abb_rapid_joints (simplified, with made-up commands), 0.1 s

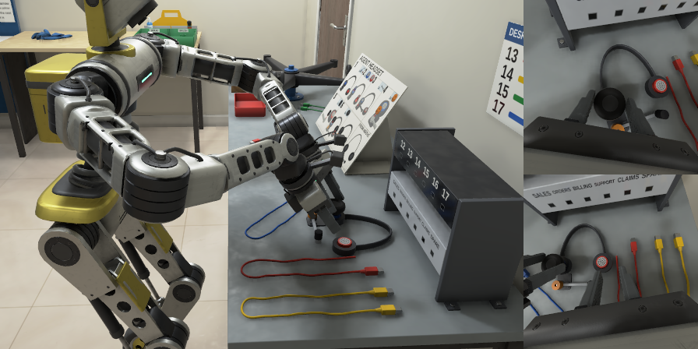R joints 82 50 -94 109 -126 59 54, 530 -172 94, 55 15 -82, 26 -96 0, 30. L joints 76 17 -94 87 -132 60 59, 553 -16 51, 53 -22 -82, -37 -93 1, 55. Torso joints 387. Base. Camera 434 -986 616, -5 89 -46, 100 7 1
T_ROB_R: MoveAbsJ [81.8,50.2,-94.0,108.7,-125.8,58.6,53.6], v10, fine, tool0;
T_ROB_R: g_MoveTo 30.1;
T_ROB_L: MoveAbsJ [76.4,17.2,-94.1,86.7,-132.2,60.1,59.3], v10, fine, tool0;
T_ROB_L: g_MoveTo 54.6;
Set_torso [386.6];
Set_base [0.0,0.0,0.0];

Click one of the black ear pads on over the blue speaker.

T_ROB_L: MoveAbsJ [75.6,16.7,-94.4,85.4,-132.9,59.2,59.2], v60, fine, tool0;
T_ROB_L: g_MoveTo 44.8;
